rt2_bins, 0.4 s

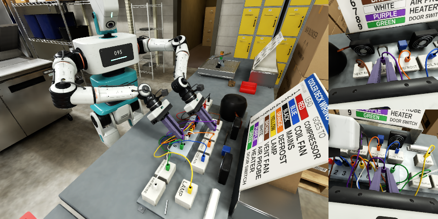R 627 -26 97, 68 20 -71, 28 -96 0, 15. L 706 126 100, 67 20 -71, 29 -96 0, 15. Base. Camera 971 -449 599, -60 58 -55, 71 71 -3

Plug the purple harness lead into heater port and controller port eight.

0 130 124 122 128 128 128 255 128 128 128 128 128 128 255 128 128 128
